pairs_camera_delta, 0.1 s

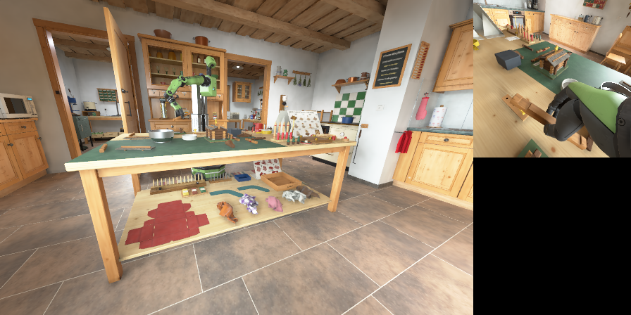R -540 -408 1548, 14 79 59, 66 37 -65, 15, tips 16 31 124, 24 61 125, 6 61 125, -10 43 56. Base. Camera 988, 2 -96 -27

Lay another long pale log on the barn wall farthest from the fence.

position x=-8 y=-1 z=+4 rotation rx=-0.2 ry=+0.1 rz=-0.5 grip=-15 thumb thumb_x=+2 thumb_y=+16 thumb_z=-5 index index_x=-2 index_y=-10 index_z=-3 middle middle_x=+0 middle_y=-7 middle_z=-3 ring ring_x=+0 ring_y=+0 ring_z=+0 | base forward=+0 left=+0 turn_left=-5.2
